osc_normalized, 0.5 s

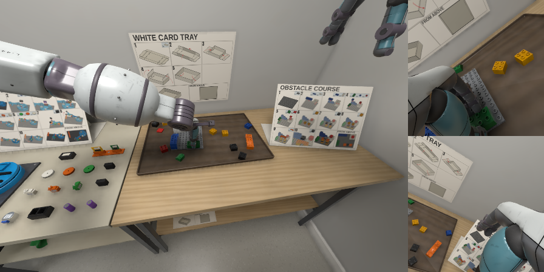R 600 -296 468, 0 0 -100, 100 0 0, 119, tips 21 -14 152, 30 130 154, 6 130 155. L 729 68 42, -2 -1 -100, -100 -5 2, 25, tips 22 -33 153, 30 -80 154, 5 -79 155. Base. Head 2 41. Camera 244 2 504, 75 2 -66, 3 -100 0

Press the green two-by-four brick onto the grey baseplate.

[0.000, 0.000, 0.000, 0.000, 0.000, 0.000, -1.00, 0.000, 0.000, 0.000, 0.000, 0.000, 0.000, 0.000, 0.000, 0.000, -0.008, 0.001, -0.112, 0.000, 0.000, 0.000, 0.82, 0.000, 0.000, 0.000, 0.000, 0.000, 0.000, 0.000, 0.000, 0.000, 0.000, 0.000, 0.000, 0.000, 0.000]
